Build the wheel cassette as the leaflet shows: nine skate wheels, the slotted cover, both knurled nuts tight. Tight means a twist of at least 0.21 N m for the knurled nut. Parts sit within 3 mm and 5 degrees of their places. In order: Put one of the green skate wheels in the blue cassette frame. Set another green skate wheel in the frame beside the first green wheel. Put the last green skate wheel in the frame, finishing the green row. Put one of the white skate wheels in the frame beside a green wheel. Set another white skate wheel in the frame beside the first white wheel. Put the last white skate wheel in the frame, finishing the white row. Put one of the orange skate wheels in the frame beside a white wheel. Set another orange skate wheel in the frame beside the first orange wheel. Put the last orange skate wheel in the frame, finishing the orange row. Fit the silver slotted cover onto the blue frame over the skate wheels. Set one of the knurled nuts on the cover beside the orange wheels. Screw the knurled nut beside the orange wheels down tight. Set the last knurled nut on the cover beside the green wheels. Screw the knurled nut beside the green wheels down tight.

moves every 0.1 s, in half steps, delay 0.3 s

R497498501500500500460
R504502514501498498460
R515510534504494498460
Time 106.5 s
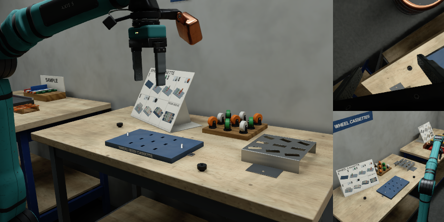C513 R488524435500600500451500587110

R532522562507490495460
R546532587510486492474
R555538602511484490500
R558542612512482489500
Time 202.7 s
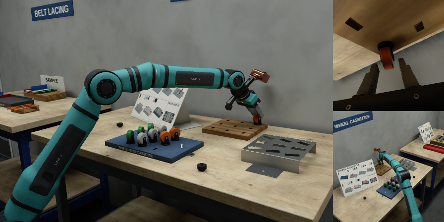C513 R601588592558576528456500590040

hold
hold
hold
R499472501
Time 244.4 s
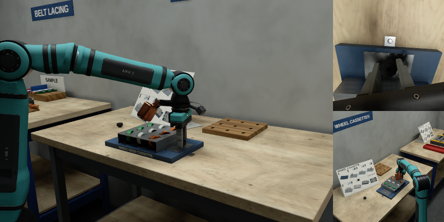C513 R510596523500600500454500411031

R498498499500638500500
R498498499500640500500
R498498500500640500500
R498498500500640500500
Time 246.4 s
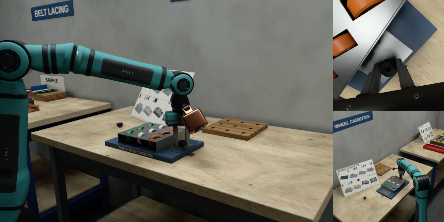C513 R510596523500600500600500510031

R498498501500606500500
R497498500500570500500
R497498500500536500510
R498498499500510500507
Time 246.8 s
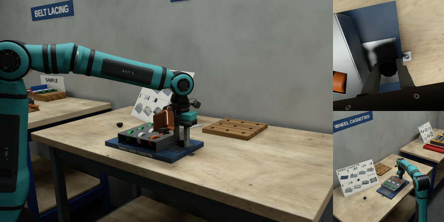C513 R510596523500600500576500435031

R498498499500496500500
R498498499500458500500
R497498501500414500500
R497498501500378500500
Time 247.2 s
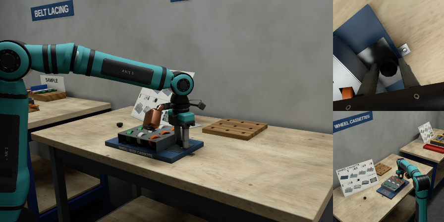C513 R510596523500600500552500415038

R499496501500364500500
R498496501500362500500
R498496501500362500500
R498498500500362500500
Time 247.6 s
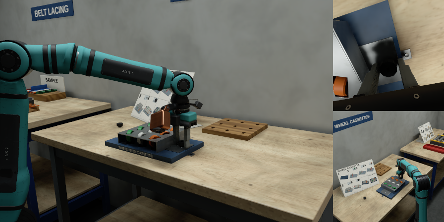C513 R510596523500600500581500441038

R498498500500362498500
R498498500500360498500
R496498498501360498500
R497498500500362500500
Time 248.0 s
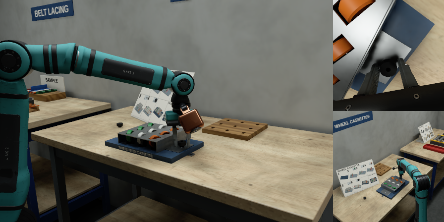C513 R510596523499600500598501520038

R497498500500362500500
R498496501502362499500
R497496499502362499500
R498496498502362500500
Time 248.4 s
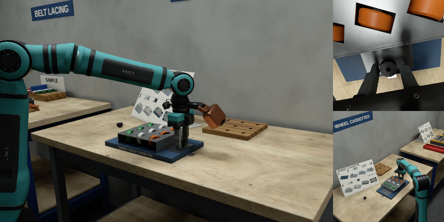C513 R510596523500600500551500586038

R498498500500362500500
R498498499500362500500
R497498501500362500500
R497498500502362501500
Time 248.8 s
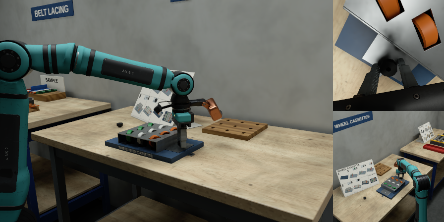C513 R510596523500600500472500596038

R498498501503362500500
R498498501503362501500
R498496500500362500500
R498496500500362500500
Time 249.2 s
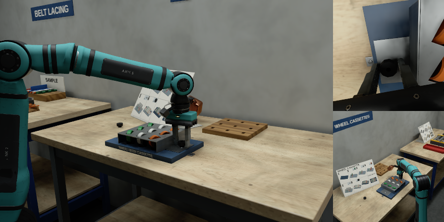C513 R510596523500600500410500544038

R498498500500362500500
R498498499500362500500
R498498499500364500500
R497496500500376500500
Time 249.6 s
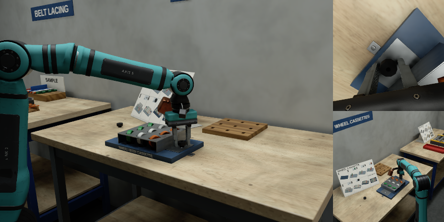C513 R510596523500600500407500464038

R498498501498394501500
R498498501498430501500
hold
R498498500500490500500
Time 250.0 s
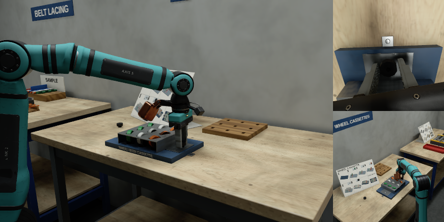C513 R510596523500600501462501408038

hold
hold
R498496498500500500489
hold
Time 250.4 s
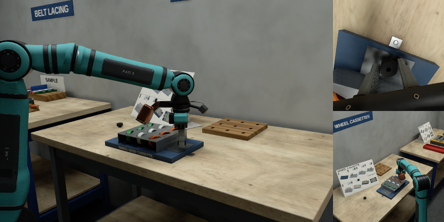C513 R510596523500600500492500400038

hold
hold
R498498500500506500500
R498498500500542500497
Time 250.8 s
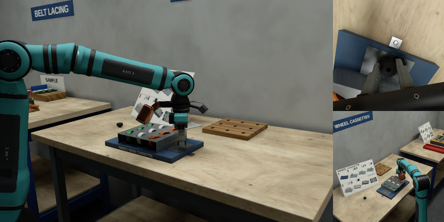C513 R510596523499600500492500400030

R498498500500586500497
R498498500500622500497
R498498501500636500500
R498498501500638500497
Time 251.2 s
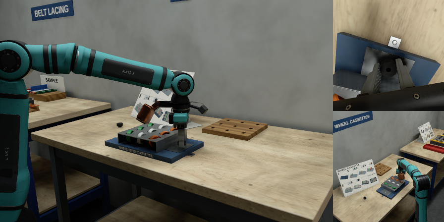C513 R510596523499600500480500402030

R497498500500638500497
R497498500500638500497
R497498501500638500497
R498498499500638500497
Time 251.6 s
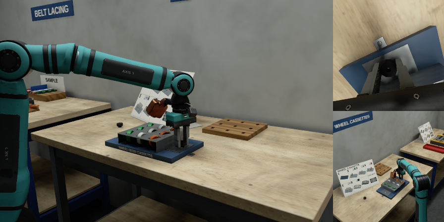C513 R510596523500600500416500445030

R498498500500638500497
R498498500500638498497
R498498501499638498497
R498498501499638498500
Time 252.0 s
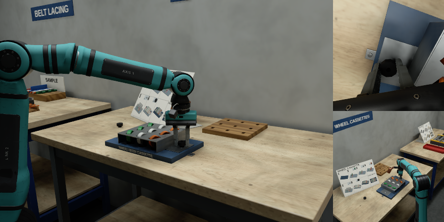C513 R510596523500600500403499525030

R499498501500638500500
R498498499500638500500
R498498499498638499500
R498498500498638500500
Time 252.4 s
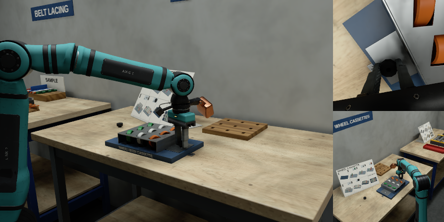C513 R510596523500600500452500588030

R498498500498638498500
R498498500500638498500
R498498501498638501500
R497498500498640501500
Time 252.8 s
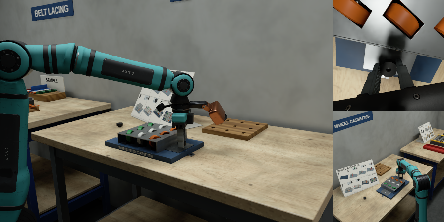C513 R510596523500600500532500595029

R499498499499640501500
R498498499498638499500
R498498499500638500500
R498498500500638500500
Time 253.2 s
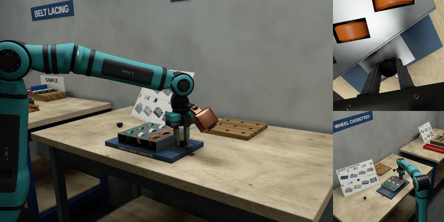C513 R510596523500600500592500540029

R498498500500636500500
R498498501501624502500
R497498499501606502500
R497498500498570501500
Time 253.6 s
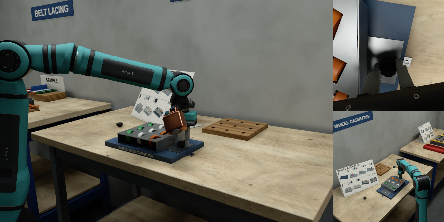C513 R510596523500600500591500460029

R497498500499536502509
hold
hold
hold
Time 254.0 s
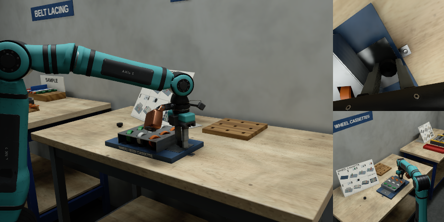C513 R510597523500600500554500416029

R498496499500494500500
R498496499501458498500
R498496499501412498500
R497498500500378500500
R499498501500364500500
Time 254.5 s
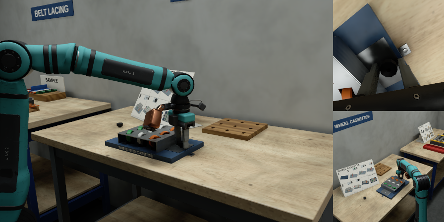C513 R510597523499600500553500415038

R498498501500362500500
R498498501500360500500
R498498498500362498500
R498498500500362498500
